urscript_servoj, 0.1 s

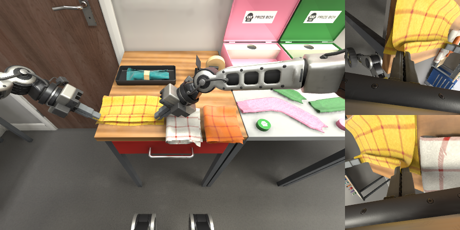R joints 82 26 -108 92 -71 32 49, 438 47 832, 0 67 -74, 1 -74 -67, 2. L joints 77 66 -101 87 -48 58 1, 437 265 832, 0 -67 -75, 1 -75 67, 2. Torso joints 384. Base. Head 0 52. Camera 115 0 1250, 62 0 -79, 0 -100 0
servoj([1.4362, 0.4489, -1.8874, 1.6012, -1.2308, 0.5578, 0.8624]) # right
rq_move(250) # right
servoj([1.3476, 1.1532, -1.7687, 1.5210, -0.8367, 1.0104, 0.0104]) # left
rq_move(250) # left
set_torso([0.384])
set_base([0.000, 0.000, 0.0000])
set_head([0.0004, 0.9076])

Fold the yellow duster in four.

servoj([1.4349, 0.4440, -1.9024, 1.6126, -1.2487, 0.5395, 0.8832]) # right
rq_move(248) # right
servoj([1.3362, 1.1666, -1.7704, 1.5338, -0.8389, 0.9980, -0.0014]) # left
rq_move(248) # left
